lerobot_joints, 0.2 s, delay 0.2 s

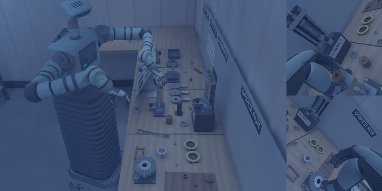R joints 49 89 -31 108 112 -78 36, 470 -349 383, 0 0 -100, 94 34 0, 40, tips 12 13 104, 20 65 105, 5 66 105. L joints 72 51 -73 111 71 -89 106, 495 115 229, -1 -1 -100, -100 2 1, 29, tips 13 -18 105, 20 -60 105, 5 -60 105. Torso joints 362. Base. Camera 1005 -1256 1148, -34 75 -56, 92 39 -4
{"right_j1.pos": 48.7, "right_j2.pos": 88.7, "right_j3.pos": -30.5, "right_j4.pos": 108.0, "right_j5.pos": 111.9, "right_j6.pos": -77.9, "right_j7.pos": 36.2, "right_grip.pos": 50, "right_thumb_x.pos": 12.5, "right_thumb_y.pos": 12.6, "right_thumb_z.pos": 104.2, "right_index_x.pos": 20.3, "right_index_y.pos": 65.3, "right_index_z.pos": 105.0, "right_middle_x.pos": 5.2, "right_middle_y.pos": 65.6, "right_middle_z.pos": 105.3, "left_j1.pos": 72.0, "left_j2.pos": 51.3, "left_j3.pos": -73.3, "left_j4.pos": 110.9, "left_j5.pos": 71.3, "left_j6.pos": -88.7, "left_j7.pos": 106.2, "left_grip.pos": 36, "left_thumb_x.pos": 13.1, "left_thumb_y.pos": -18.4, "left_thumb_z.pos": 104.5, "left_index_x.pos": 19.6, "left_index_y.pos": -60.2, "left_index_z.pos": 105.0, "left_middle_x.pos": 5.4, "left_middle_y.pos": -60.3, "left_middle_z.pos": 105.3, "t1.pos": 361.6, "forward.pos": 0.0, "left.pos": 0.0, "turn_left.pos": 0.0}

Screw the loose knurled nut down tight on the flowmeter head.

{"right_j1.pos": 48.7, "right_j2.pos": 88.8, "right_j3.pos": -30.5, "right_j4.pos": 108.2, "right_j5.pos": 111.9, "right_j6.pos": -77.9, "right_j7.pos": 36.3, "right_grip.pos": 50, "right_thumb_x.pos": 12.1, "right_thumb_y.pos": 12.0, "right_thumb_z.pos": 104.1, "right_index_x.pos": 21.1, "right_index_y.pos": 65.6, "right_index_z.pos": 104.9, "right_middle_x.pos": 5.2, "right_middle_y.pos": 65.5, "right_middle_z.pos": 105.3, "left_j1.pos": 79.9, "left_j2.pos": 41.3, "left_j3.pos": -79.7, "left_j4.pos": 103.4, "left_j5.pos": 91.0, "left_j6.pos": -118.8, "left_j7.pos": 155.6, "left_grip.pos": 36, "left_thumb_x.pos": 12.8, "left_thumb_y.pos": -17.9, "left_thumb_z.pos": 104.5, "left_index_x.pos": 19.6, "left_index_y.pos": -60.3, "left_index_z.pos": 105.0, "left_middle_x.pos": 5.4, "left_middle_y.pos": -60.4, "left_middle_z.pos": 105.3, "t1.pos": 361.6, "forward.pos": 0.0, "left.pos": 0.1, "turn_left.pos": 0.0}
